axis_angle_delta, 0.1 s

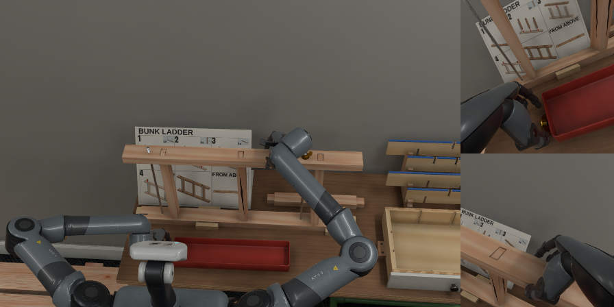R 639 -222 352, 0 35 -94, 100 -2 -1, 32, tips 16 15 124, 27 81 125, 6 45 64, -14 43 57. L 472 120 43, 1 -21 -98, -98 -18 3, 30, tips 17 -14 124, 26 -78 125, 6 -44 75, -13 -40 67. Base. Camera -588 -267 1692, 68 9 -73, 8 -100 -5

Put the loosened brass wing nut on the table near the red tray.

right position: 0.0 0.0 0.0; rotation: 0.00 -0.19 0.98 0.2; gripper: 1.6; thumb: 0.5 3.3 -0.8; index: -0.3 -3.3 -0.8; middle: 0.0 0.0 0.0; ring: 0.0 0.0 0.0
left position: 0.0 0.0 -1.0; rotation: 0.01 0.04 -1.00 0.5; gripper: 3.4; thumb: 0.0 0.3 0.0; index: 0.0 -0.2 0.0; middle: 0.0 0.0 0.0; ring: 0.0 0.0 0.1
base: 0.0 0.0 0.0
